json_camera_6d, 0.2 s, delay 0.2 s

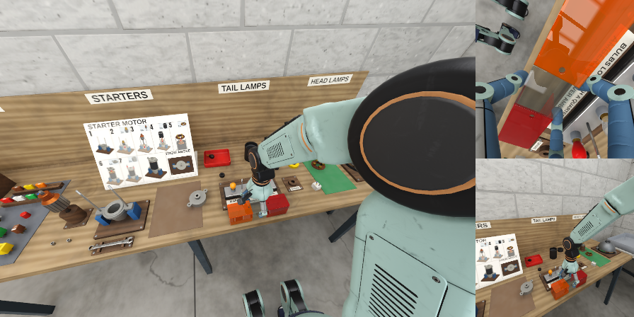R 77 179 629, 0 72 69, -22 -67 71, 63, tips 0 -47 146, 29 21 145, -29 21 145. Base. Camera 615, 0 -72 -69
{"arm": {"position": [0.077, 0.179, 0.629], "rotation": [-0.976, 0.151, -0.156, -0.217, -0.672, 0.708], "gripper": 0.063, "thumb": [0.000, -0.047, 0.146], "index": [0.029, 0.021, 0.145], "middle": [-0.029, 0.021, 0.145]}, "base": [0.000, 0.000, 0.000]}

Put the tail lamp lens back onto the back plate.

{"arm": {"position": [0.077, 0.171, 0.622], "rotation": [-0.976, 0.151, -0.156, -0.217, -0.672, 0.708], "gripper": 0.049, "thumb": [0.000, -0.039, 0.145], "index": [0.030, 0.017, 0.145], "middle": [-0.030, 0.018, 0.145]}, "base": [0.000, 0.000, 0.000]}
